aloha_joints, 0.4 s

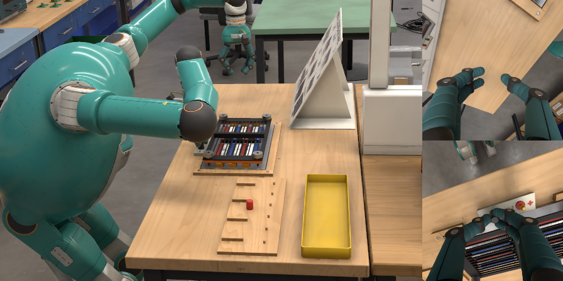R joints 108 51 -56 131 -84 100 -147, 357 -59 37, 6 5 -100, 33 94 6, 3, tips 0 -10 144, 12 8 145, -12 11 146. L joints 127 92 -77 113 -68 98 -109, 448 295 126, -1 0 -100, -93 -36 1, 28, tips 0 23 145, 12 -22 146, -12 -23 147. Torso joints 365. Base. Camera 575 -1830 779, -10 92 -39, 100 8 -6
[2.213, 1.606, -1.348, 1.964, -1.191, 1.715, -1.896, 0.22, 0.000, 0.023, 0.145, 0.012, -0.022, 0.146, -0.012, -0.023, 0.147, 1.882, 0.895, -0.985, 2.295, -1.475, 1.740, -2.557, 0.02, 0.000, -0.010, 0.144, 0.012, 0.008, 0.145, -0.012, 0.011, 0.146, 0.365, 0.000, 0.000, 0.000]

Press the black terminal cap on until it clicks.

[2.214, 1.606, -1.348, 1.963, -1.190, 1.715, -1.896, 0.22, 0.000, 0.023, 0.145, 0.012, -0.022, 0.146, -0.012, -0.023, 0.147, 1.885, 0.895, -0.982, 2.293, -1.468, 1.744, -2.557, 0.00, 0.000, -0.009, 0.144, 0.012, 0.008, 0.146, -0.012, 0.010, 0.145, 0.365, 0.000, 0.000, 0.000]
